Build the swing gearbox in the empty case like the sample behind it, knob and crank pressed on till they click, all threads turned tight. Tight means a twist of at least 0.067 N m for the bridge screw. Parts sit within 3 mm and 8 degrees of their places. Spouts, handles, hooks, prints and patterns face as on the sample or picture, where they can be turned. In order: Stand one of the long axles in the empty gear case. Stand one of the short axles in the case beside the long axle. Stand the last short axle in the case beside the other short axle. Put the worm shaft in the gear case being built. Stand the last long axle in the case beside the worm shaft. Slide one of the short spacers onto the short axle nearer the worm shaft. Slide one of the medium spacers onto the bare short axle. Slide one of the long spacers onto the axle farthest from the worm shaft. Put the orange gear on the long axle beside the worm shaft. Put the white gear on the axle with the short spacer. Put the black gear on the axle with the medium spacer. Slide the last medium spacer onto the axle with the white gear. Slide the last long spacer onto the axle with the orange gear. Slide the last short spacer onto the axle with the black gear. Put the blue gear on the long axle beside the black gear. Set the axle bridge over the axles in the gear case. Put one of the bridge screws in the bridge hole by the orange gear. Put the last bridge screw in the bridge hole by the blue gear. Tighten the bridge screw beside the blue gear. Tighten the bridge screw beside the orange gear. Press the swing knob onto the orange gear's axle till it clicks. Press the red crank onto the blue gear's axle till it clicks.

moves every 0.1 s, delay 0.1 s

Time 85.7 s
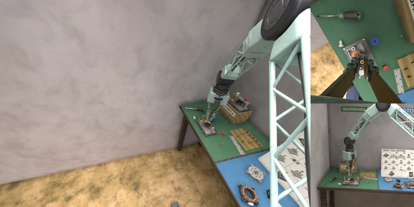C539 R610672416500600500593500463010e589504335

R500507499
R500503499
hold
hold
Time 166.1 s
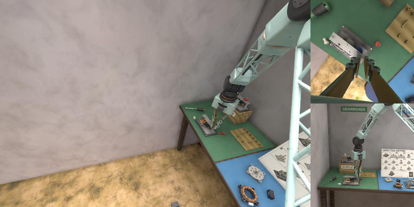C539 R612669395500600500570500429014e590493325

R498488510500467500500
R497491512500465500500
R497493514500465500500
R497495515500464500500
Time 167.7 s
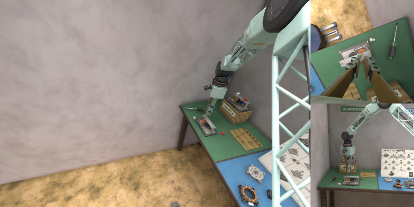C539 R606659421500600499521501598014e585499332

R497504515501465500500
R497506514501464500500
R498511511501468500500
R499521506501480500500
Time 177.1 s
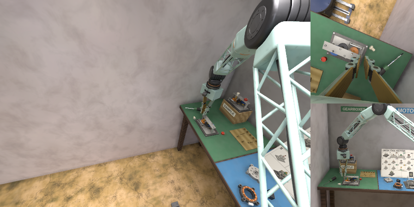C539 R604670430500600500455500589014e584510341

R501503497
R501504500
R501503500500500500486
R500502500
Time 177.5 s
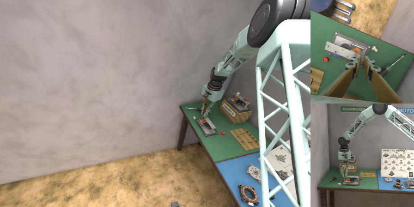C539 R605671428500600500454500589014e585510340

hold
hold
R500501500500503500500
R500502500500517500500
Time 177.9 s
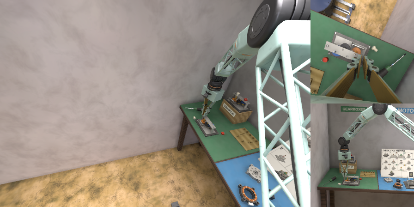C539 R605671428500600500454500589007e585510341

R500503500500533500500
R500504500499540500500
R500504500499541500500
R500504500500541500500
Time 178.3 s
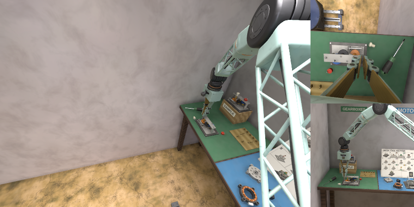C539 R605671428500600500494500600007e585510341

R500504500501541500500
R500504500500542500500
R500503500499542500500
R500503500500541500500
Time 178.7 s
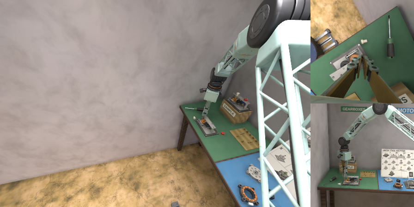C539 R605671428500600500553500585007e585510341

R500503500500541500500
R500503500499542500500
R500503500500542500500
R500503500500542500500
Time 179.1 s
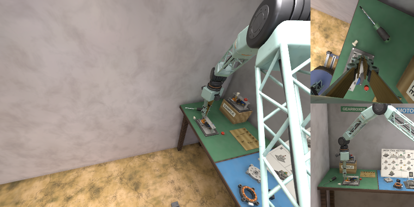C539 R605671428500600500593500538007e585510341

R500503500500542500500
R500503500500541500500
R500503500500541500500
R500503500500542500500
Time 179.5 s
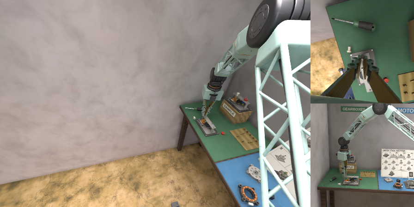C539 R605671428500600500597500477007e585510341

R500503500500542500500
R500503500500542500500
R501503501500541500500
R501503501500541500500
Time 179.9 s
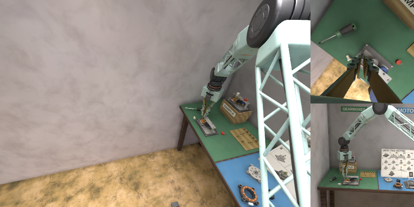C539 R605671428500600500565500424007e585510341

R501503500500542500500
R500503500500531500500
R500503500500514500500
hold
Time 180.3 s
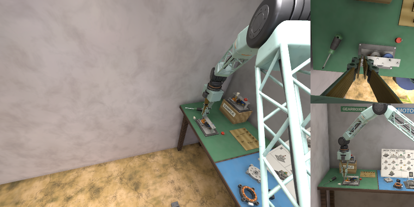C539 R605671428500600500515500401007e585510341

hold
R500500500500500500500
hold
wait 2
R500500500500500500510
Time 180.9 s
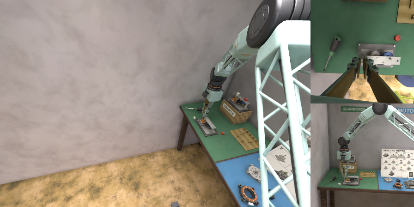C539 R605671428500600500512500401007e585510341

R500500500500500500507
hold
hold
R500500500500499500500
R497493501500491500500
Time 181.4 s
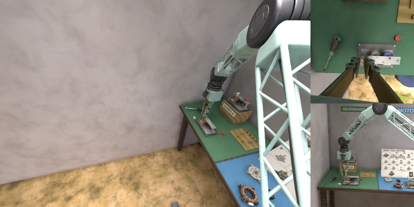C539 R605671428500600500512500401014e585510341

R494486502500481500516
R488482504500473500500
R483485506500467500500
R479494507500465500500
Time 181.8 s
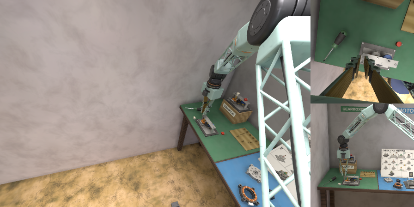C539 R602666429500600500537500407016e583507339

R479505508500465500500
R482514507500465500500
R485519506500464500500
R489522504500465501500
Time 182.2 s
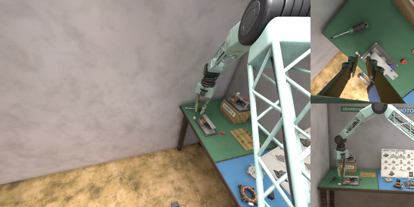C539 R593667432500600500580500440030e577509341

R492524503500467501500
R496525501501475501500
R498522500501486500500
R500515500501494500500
